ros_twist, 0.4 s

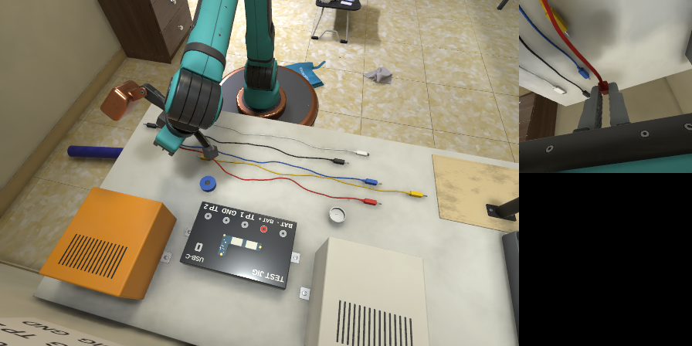R 692 -74 105, -10 -53 -84, 98 -18 0, 11. Camera 998 235 607, -48 -13 -87, -25 97 -1

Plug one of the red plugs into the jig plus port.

twist: {linear: {x: 0.010, y: 0.107, z: 0.077}, angular: {x: 0.56, y: -0.18, z: -0.38}}
gripper: {position: 0.000}
